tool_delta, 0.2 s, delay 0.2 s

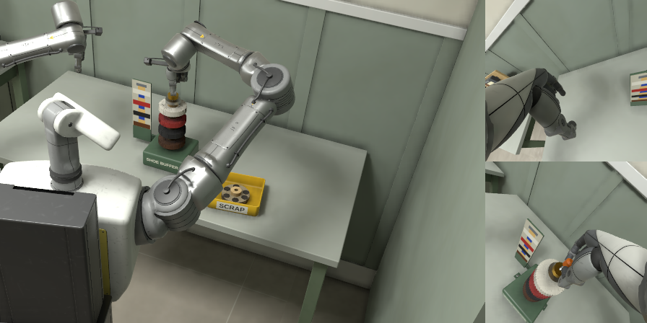R -126 909 1543, -1 100 6, 1 -6 100, 3, tips 18 40 118, 19 68 121, 7 49 68, -11 47 60. L -430 870 1592, 0 100 0, 15 0 -99, 41, tips 13 -11 130, 16 -91 131, 6 -47 80, -11 -43 71. Base. Camera 1929, 6 60 79, 99 -10 0

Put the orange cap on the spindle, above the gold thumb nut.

R501499510500500500497t502507497i501492497m500500500r500500500 L500500500500500500499t500500500i500500500m500500500r500500500
